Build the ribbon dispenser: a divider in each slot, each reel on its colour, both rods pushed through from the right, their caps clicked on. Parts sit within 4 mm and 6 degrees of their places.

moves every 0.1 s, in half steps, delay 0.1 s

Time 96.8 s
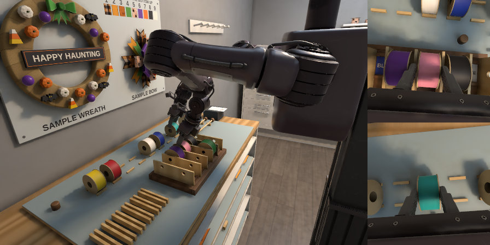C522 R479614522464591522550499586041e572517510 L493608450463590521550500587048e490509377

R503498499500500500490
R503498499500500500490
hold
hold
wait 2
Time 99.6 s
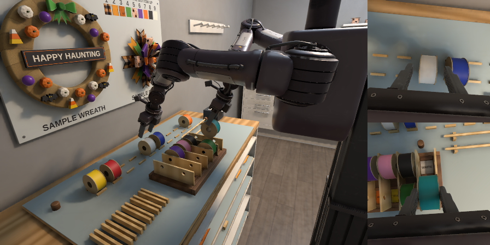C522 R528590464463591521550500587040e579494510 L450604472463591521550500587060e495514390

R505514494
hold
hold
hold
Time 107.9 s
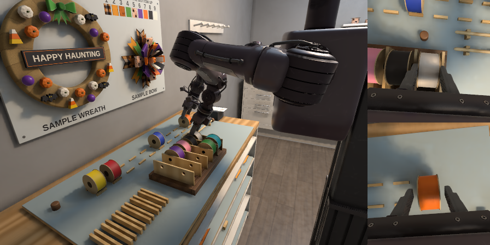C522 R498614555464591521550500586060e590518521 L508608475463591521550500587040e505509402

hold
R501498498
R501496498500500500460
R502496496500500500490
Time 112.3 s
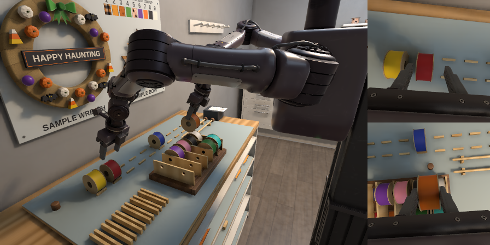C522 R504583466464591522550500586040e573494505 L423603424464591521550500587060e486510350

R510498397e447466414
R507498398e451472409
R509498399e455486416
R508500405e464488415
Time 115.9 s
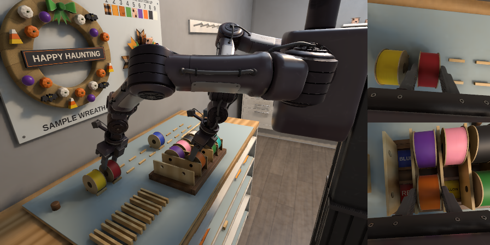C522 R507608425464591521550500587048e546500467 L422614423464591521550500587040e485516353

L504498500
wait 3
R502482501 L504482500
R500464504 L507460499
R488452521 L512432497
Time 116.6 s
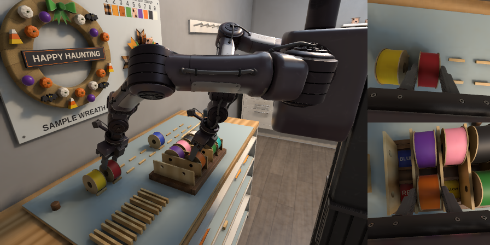C522 R506607425464591521550500587048e547500467 L422613423463591521550500587040e485515352

R473450545500500500512 L522412495
R456468568 L541408492
R444490580 L563422492
R436500587 L584450490
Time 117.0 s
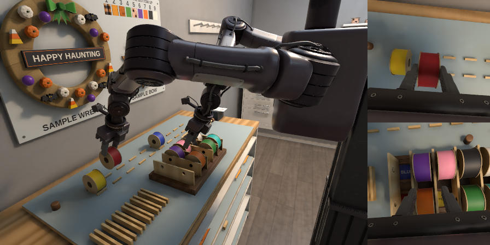C522 R500598434464591521550499587049e551494475 L427596421463590521550500587040e487507345

R436502587e515504535 L598476488
R439502586 L607492487
R439500584 L609496488
R440500587 L609498488
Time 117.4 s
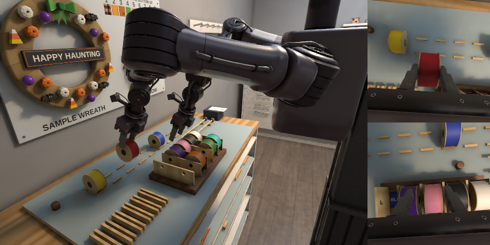C522 R486598453464591521550499587060e554495484 L447589419463590521550500587040e490503335

R440500589 L611500489
R438500588e499534517 L608500490e502492496
R439504584e493540510 L606500489e501488507
R444512578 L608500490e498490514
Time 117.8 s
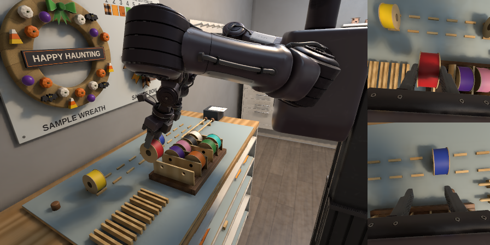C522 R472599473464591521550499587060e555500488 L470589416463590521550500587040e491502332

R453518569 L608500490e495490526
R469518549 L600502489e493488534
R483516527 L587504492e492488541
R493508510 L557512495e491498533
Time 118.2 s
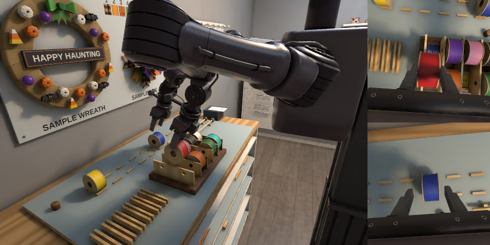C522 R461603488464591521550499587060e553507487 L492589413463591521550500587040e490499336

L528518497e493508521
R503498499 L512514499e495506506
hold
hold
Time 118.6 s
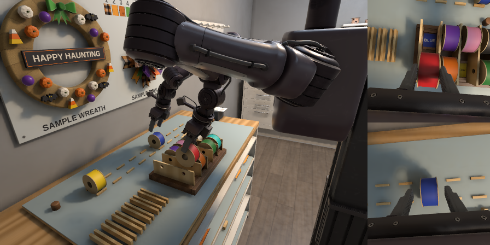C522 R460604489464591521550500587060e552508487 L500592412463591521550500587040e489499342

hold
L504498502500500500500
hold
hold
L501500503
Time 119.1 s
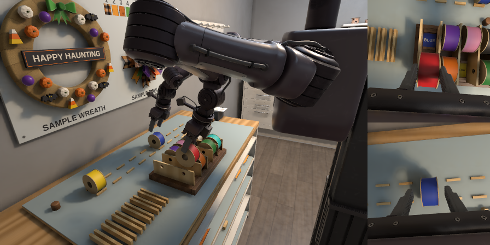C522 R460604489464591521550500587060e552508487 L500592413464591521550500587040e489499342

hold
hold
hold
R504508500 L504514500
R504520500e497526501 L504532500
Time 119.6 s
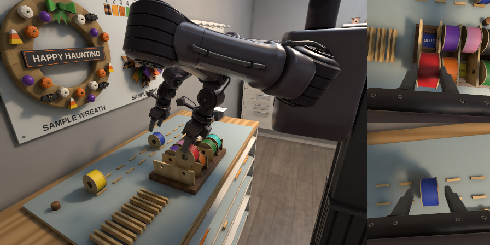C522 R460604489464591521550499587060e552508487 L500593413464591521550500587040e489500342

R504534500499500502500e496540505 L502552501
R505542502 L502564501
R504534502 L504554500
R503520499500500500460 L504532500502500501510
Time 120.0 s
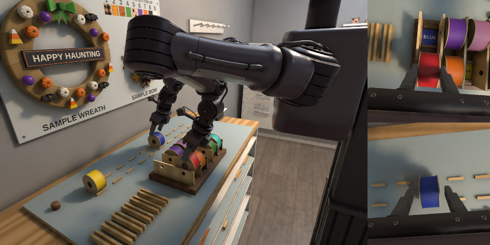C522 R460611489463591521550500587060e552514488 L500603413464591521550500587040e487506345

R503506499500500500460 L503512499502500501508
R504500500500500500460 L503502499
R504498500500500500460 L504500500
R504500500500500500460
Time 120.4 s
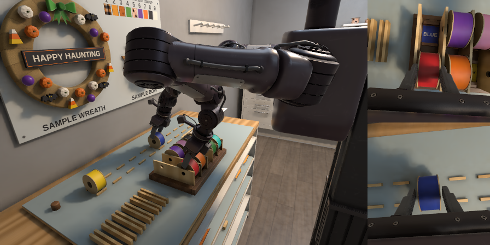C522 R460614489464591521550500587043e551516487 L500608413463591522550499587047e486509346

R504500500500500500490
R504500500500500500490 L502498501
R504500502500500500490
hold
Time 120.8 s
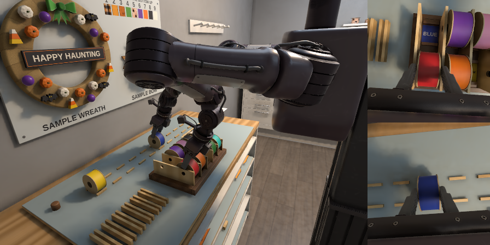C522 R460614489464591521550500587040e551516487 L500608413464591522550500587048e486509346

hold
hold
hold
hold
R504484500 L502482501
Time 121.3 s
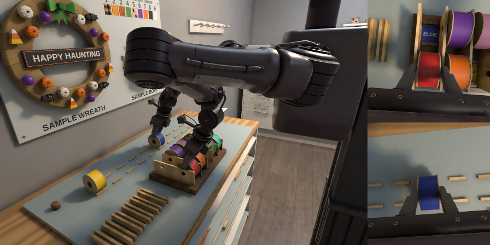C522 R460614489464591521550500587040e551516487 L500608413464591522550499587048e486509346

R507466499 L500464500
R508436497 L481452498
R511414494 L455450497500500500512
R513404486 L426466493
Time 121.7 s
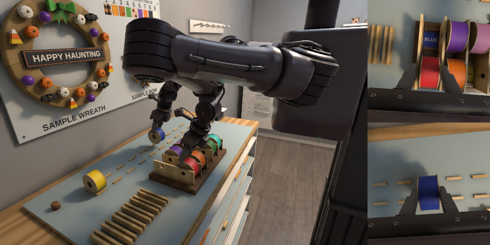C522 R461604489463591521550500587040e553512489 L496601413464591522550500587048e488506342

R516408474 L407490492e514500445
R518424451 L398502493
R523444431 L396502492
R528470416 L399500491499500502500
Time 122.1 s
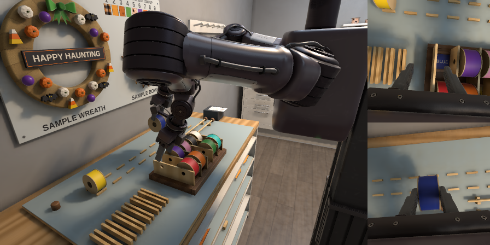C522 R464586480463591521550500587040e556500490 L475598411464591522550499587060e491505330

R529488408 L399500491
R529496403e482494463 L400500494
R528498405e480494458 L400500494
R528498405e479498455 L400498494
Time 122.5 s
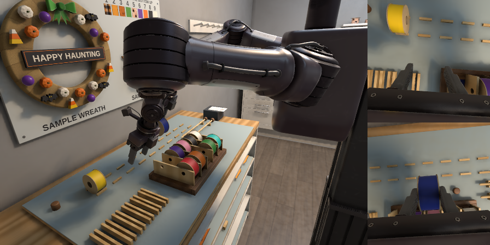C522 R469584462464591521550500587040e554496485 L455599410464591521550500586060e491507327

R528498405e480502453 L400500494
R530500406e479502449 L400500494
R530500406 L400502492
R527500413 L408510493
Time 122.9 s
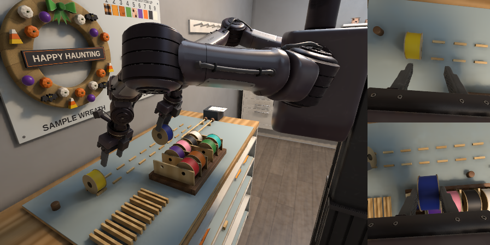C522 R475584439464591521550500587040e550495475 L429599408464591521550500586060e489508332

R523504425 L423518495
R516512455 L448518498
R508518482 L470514499
R505512498 L489506499
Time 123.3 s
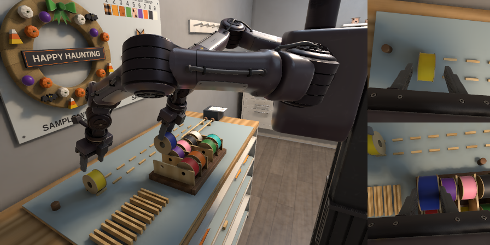C522 R479586425464591521550500586040e547497465 L413604407464591521550500586060e487512340

L502500501
hold
hold
hold
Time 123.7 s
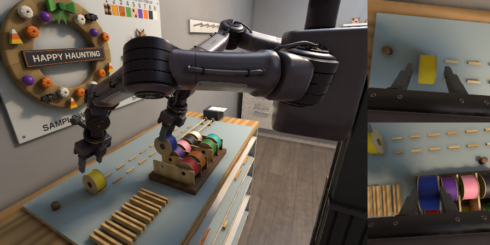C522 R479587425464591521550500586040e547498464 L412604407463591521550500586060e487513341

hold
L503498499
hold
hold
L504496500
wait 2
R502510501
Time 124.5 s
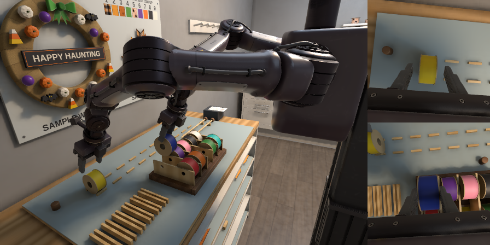C522 R479587425464591521550500587040e547498464 L412604407463591521550500586060e487513341

R502524501 L504500500
R502546501 L504508500
R502564501 L504518500
R502568501499500502500 L504530500
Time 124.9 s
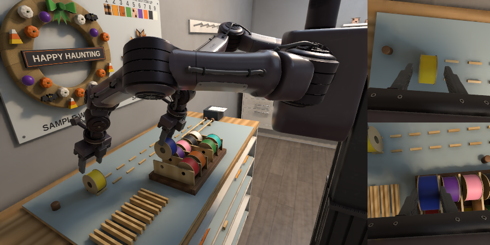C522 R478593425464591521550500587040e545501464 L413605407463591521550500586060e487513341

R502560501 L504538500
R504542502e492540498 L504532500e496514523
R504524500500500500510e495534502 L504518500500500500460e497508521
R505510502500500500508 L504506502500500500460e497510516
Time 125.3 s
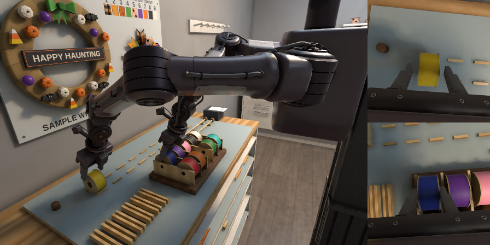C522 R478606425463591521550500587040e543510463 L413613406464591521550500587060e486516343

L504502500500500500460
hold
R503498499 L503496499500500500460
L502498501500500500490
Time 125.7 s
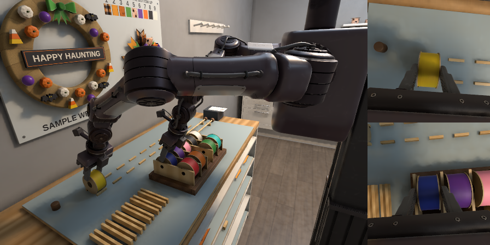C522 R478608425463591521550500587048e543512464 L413614407464591521550500587042e486517343

L504498502500500500490
L504496502500500500490
hold
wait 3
R504482502 L504482500
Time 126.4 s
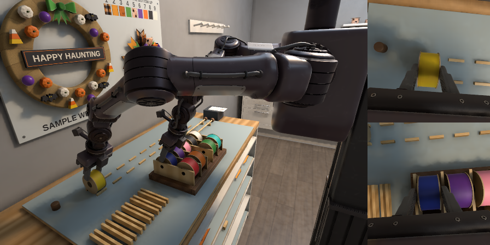C522 R478608425464591521550500587048e543512463 L413614407464591521550500587040e486517344

R505464504 L507462499
R514450522503494499500 L511432496
R524448544503486497490 L515410496
R534466570504478495500 L524400500
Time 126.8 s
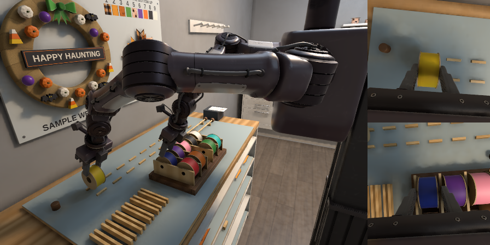C522 R479601427463591521549499587048e544508466 L413606406464591521550500587040e487513341

R542490590506474492500 L537406506
R546500596508472493500 L559426516
R546502596508472493500e546478576 L581450524
R545502593508470493500 L597474529
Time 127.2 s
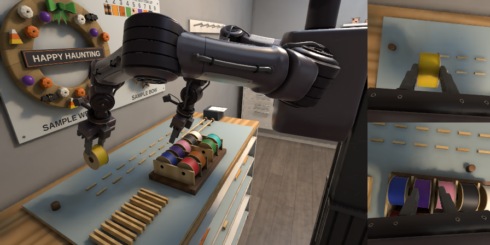C522 R487597444464591519531493595038e553501484 L421587407464591521550500587040e490504334

R546500591508470493500 L600490531e504488495
R547500594507472490500 L602498531e502488505
R546500596507472490500 L603500534e499490513
R544500595508470493500 L601500535e497490521
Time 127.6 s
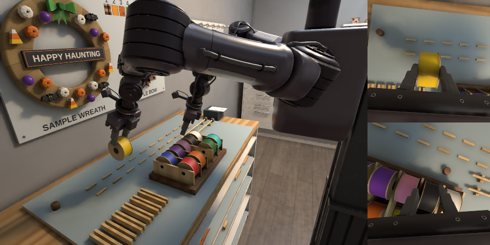C522 R497598465466593516509486599038e566497500 L442584414464591521550500587040e491501331

R544500595508470493500e573504557 L601498535
R545500593508472493500e580522561 L601498533
R547500594508472493500e581532555 L601498533
R547502594508470493500e583538549 L601500533
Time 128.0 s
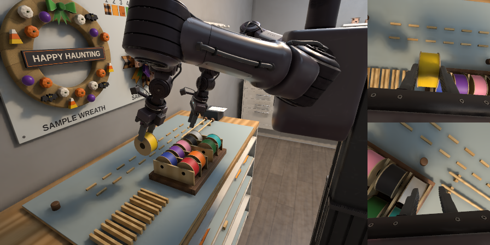C522 R506598486468594514486481597038e583497513 L464584421464591521550500587040e491498336

R544500595508470493500e577532538 L601498533
R544500595509470491500e573530529 L601498533
R545500593509470491500e565530521 L601500533
R545500593508470493500 L600500532e515468588
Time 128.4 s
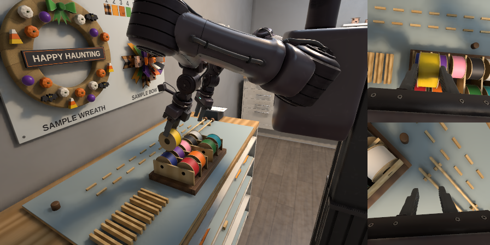C522 R516598507471595512463477590038e601504522 L486584429464591521550500587040e490495349

R543500592508470493500e555520510 L598500532e525460590
R545498593508470493500e545520507 L593500527e536456589
R546500591508470493500e536510503 L581502524e534468579
R543498592510470493500 L551512513
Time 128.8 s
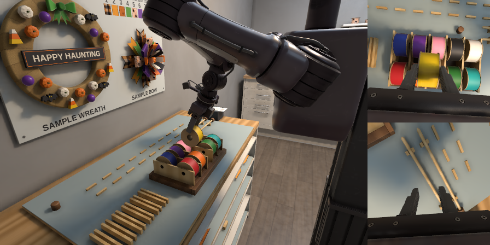C522 R526599528474596511443476578038e615509525 L507584436464591521550500586040e496486368

R542500592510472492500 L521520503
R542500590509472491500 L503514497
R541502589508470493500
R540520585508474493500
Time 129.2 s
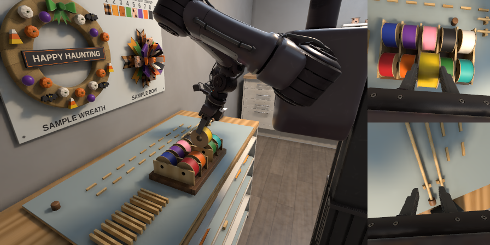C522 R535599546477597511428475565038e621510525 L514587438464591521550500587040e498486376

R538544575507480494500
R528562555503488497500
R517568534
R510552518
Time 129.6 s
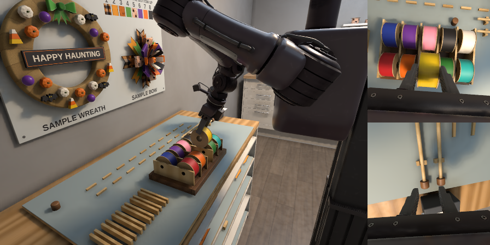C522 R544608565479597511416476549038e620513525 L515587438464591521550500587040e498486376

R506532507
R504512502
hold
R502498496
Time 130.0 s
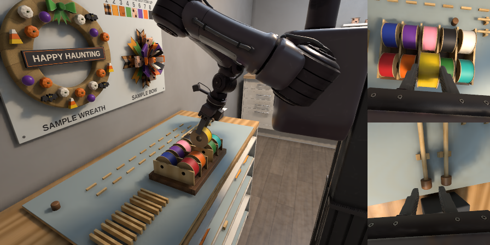C522 R545617569479597511416476549038e618516525 L514587438464591521550500587040e498486376

hold
hold
hold
R500496496 L500500496
R499496493 L499500493
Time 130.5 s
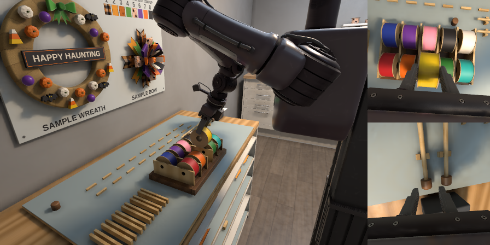C522 R545617569479597512416476549038e618516525 L514587438464591521550500587040e498486376

hold
hold
hold
L501510498
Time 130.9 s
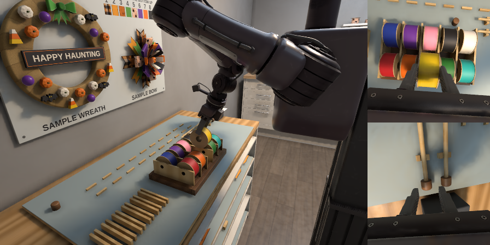C522 R545617568479597512416476549038e618516525 L514587438464591521550500587040e498486376

L501526498
R501508498 L501548498
R500520500 L501564498
R499534502503500499500 L501568498
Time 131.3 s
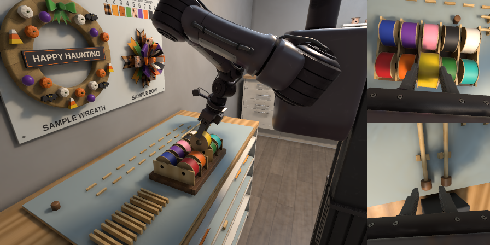C522 R545618568479597512416476549038e617516525 L514593438464591521550500587040e497490379

R497542503e467514500 L501560498e498536528
R497536501e470512499 L502542496
R499520497500500500462 L502524496500502500510
R502506496 L502510495500502500508
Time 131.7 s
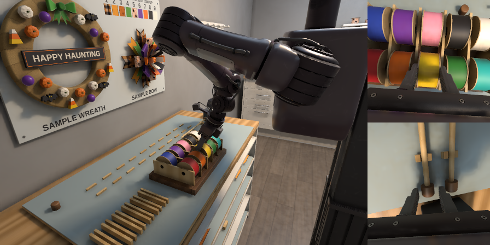C522 R544626569480597512416476549038e613519525 L514606438464591521550500587040e496497384

R502500496 L503502497
hold
L501500498
hold
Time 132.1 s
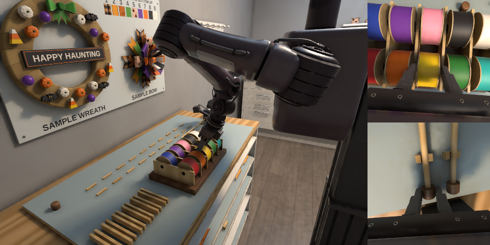C522 R544628569480597512416476549026e612519525 L514608438464591521551500586048e496499385

hold
hold
hold
hold
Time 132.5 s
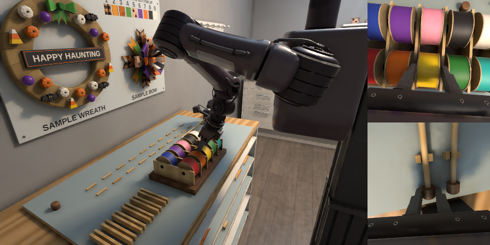C522 R544628569480597512416476549024e612519525 L514608438464591521551500586048e496499385

R501484498 L502482496
R502468496 L498464499502502501500
R510448487 L490450513504512502500
R523438478 L480448528505524502494
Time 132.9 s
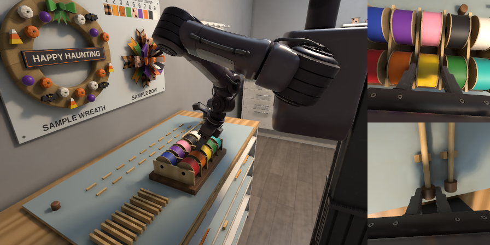C522 R544625569480597512416476549024e613518525 L514604438464591522551500586048e496496383

R547456460e572498498 L472464547508536502500
R567482445 L462484559509544500500
R574498439 L457494564511548501500
R570498438 L457496564513550501500e485512460
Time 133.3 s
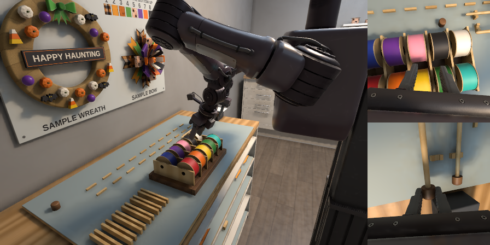C522 R551616563480597513416476549024e630517524 L509597446469589532568497573042e493493373

R570496439 L456496561513550501500
R565496444 L458494562513550501500
R555498452 L462494559511550501500
R543498463500498500500 L462494559513550501500e490532502
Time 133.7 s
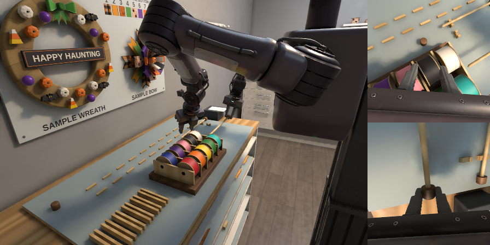C522 R568616549479597513416476549024e649522518 L498596463486585550592493539042e491496366

R530498474 L463498558513550501500e489542506
R516498485 L465504552513548501500
R506498492 L470512546513548501500
L478520538512550503500
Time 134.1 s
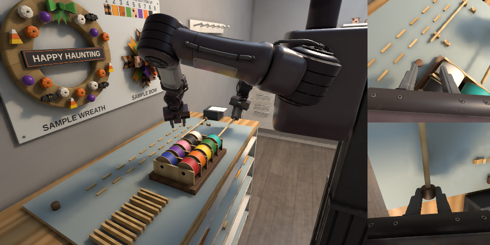C522 R575616543479597513416476548024e657525514 L490596476506580559600491502042e489503368

L484530530512550503500
L488538521511548501500e504560544
L494548513511548501500
L499556506513548501500
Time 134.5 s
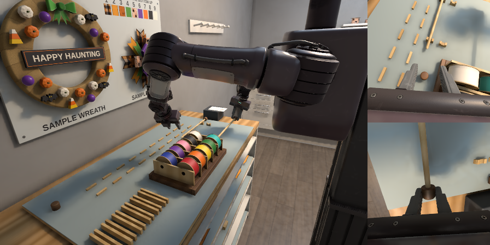C522 R575616543480597512416476548024e657525514 L486602484528576559593494464042e489513376

L504558500512544503500
L506556496510538502500
L505542494506528501500
L505524494504518502500
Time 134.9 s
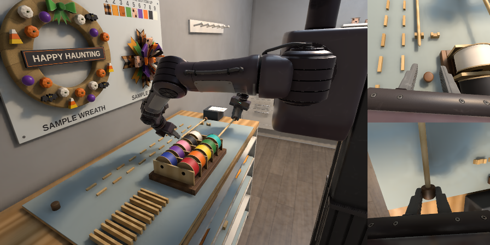C522 R575616543479597512416476548024e657525514 L486615485546572553576499435042e493526387

L502508496502508501500
L502502496
hold
hold
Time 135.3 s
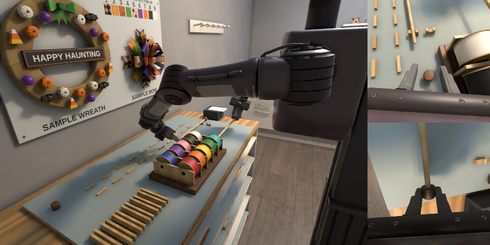C522 R575616543479597512416476548024e657525514 L486619485550571550570500429042e495530390

R498498490500502500500
R495498482
R487498472
R480498462
